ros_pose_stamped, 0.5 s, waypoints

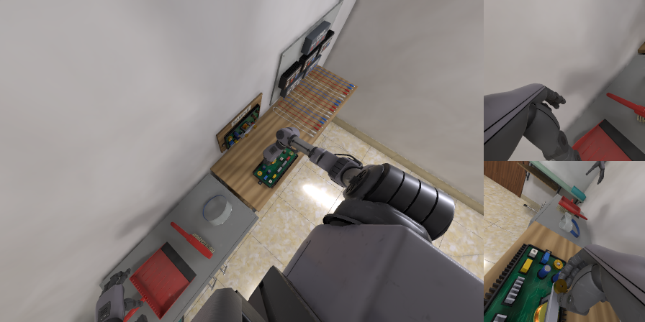R 302 -416 898, 0 -1 -100, 23 97 -1, 14, tips 10 31 123, 22 63 125, 5 58 124, -11 41 63, -27 38 58. L 346 373 1115, 6 7 -100, -98 17 -5, 96, tips 15 12 123, 26 -105 124, 5 -106 125, -16 -106 122, -40 -102 103. Base. Camera 198 -42 1806, 24 -27 -93, -75 -66 0
right_pose: {position: {x: 0.3018, y: -0.4165, z: 0.8978}, orientation: {x: -0.117, y: -0.993, z: 0.005, w: 0.000}}
right_gripper: {position: 0.0140}
right_thumb: {thumb_x: 0.0095, thumb_y: 0.0313, thumb_z: 0.1233}
right_index: {index_x: 0.0219, index_y: 0.0628, index_z: 0.1248}
right_middle: {middle_x: 0.0050, middle_y: 0.0577, middle_z: 0.1238}
right_ring: {ring_x: -0.0114, ring_y: 0.0405, ring_z: 0.0634}
right_little: {little_x: -0.0271, little_y: 0.0378, little_z: 0.0576}
left_pose: {position: {x: 0.3460, y: 0.3725, z: 1.1149}, orientation: {x: -0.645, y: 0.763, z: 0.007, w: 0.044}}
left_gripper: {position: 0.0960}
left_thumb: {thumb_x: 0.0150, thumb_y: 0.0120, thumb_z: 0.1231}
left_index: {index_x: 0.0259, index_y: -0.1054, index_z: 0.1244}
left_middle: {middle_x: 0.0050, middle_y: -0.1062, middle_z: 0.1253}
left_ring: {ring_x: -0.0161, ring_y: -0.1064, ring_z: 0.1217}
left_little: {little_x: -0.0397, little_y: -0.1020, little_z: 0.1032}
base: {forward: 0.0000, left: 0.0000, turn_left: 0.000}

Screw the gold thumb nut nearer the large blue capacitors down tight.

right_pose: {position: {x: 0.2978, y: -0.4167, z: 0.8967}, orientation: {x: -0.598, y: -0.801, z: 0.002, w: 0.003}}
right_gripper: {position: 0.0000}
right_thumb: {thumb_x: 0.0158, thumb_y: 0.0433, thumb_z: 0.1203}
right_index: {index_x: 0.0209, index_y: 0.0553, index_z: 0.1231}
right_middle: {middle_x: 0.0050, middle_y: 0.0528, middle_z: 0.1227}
right_ring: {ring_x: -0.0115, ring_y: 0.0415, ring_z: 0.0579}
right_little: {little_x: -0.0271, little_y: 0.0377, little_z: 0.0542}
left_pose: {position: {x: 0.3447, y: 0.3727, z: 1.1145}, orientation: {x: -0.645, y: 0.763, z: 0.008, w: 0.044}}
base: {forward: -0.0002, left: 0.0000, turn_left: 0.000}
